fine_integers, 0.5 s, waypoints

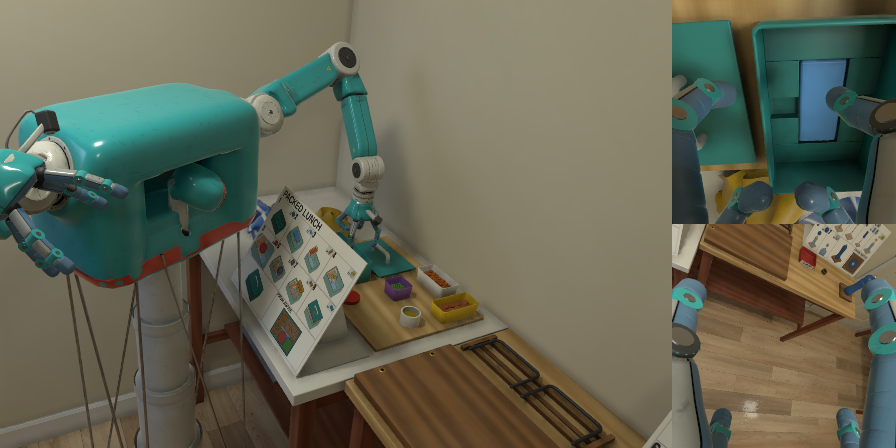R 317 -351 530, 57 52 -63, 65 -76 -5, 126, tips 0 -73 123, 72 0 123, 0 72 123, -72 0 123. L 189 529 119, -7 2 -100, 28 -96 -4, 52, tips 0 46 123, 51 0 123, 0 -20 91, -19 0 91. Base. Camera 891 -693 879, -48 75 -46, 82 57 9
31652,-35124,53009,-24213,-8598,-11260,12610,0,-7256,12321,7239,0,12327,0,7237,12328,-7240,0,12327,18882,52878,11895,-30821,-4403,1019,5241,0,4623,12333,5079,0,12302,0,-1957,9076,-1944,0,9084,0,0,0

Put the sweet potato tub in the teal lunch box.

31644,-35149,53003,-24212,-8594,-11252,12610,0,-7253,12323,7235,0,12329,0,7235,12329,-7235,0,12329,36849,56137,10442,-30892,-4782,537,5243,0,4605,12333,5001,0,12306,0,-1899,9042,-1918,0,9149,-3,1,1
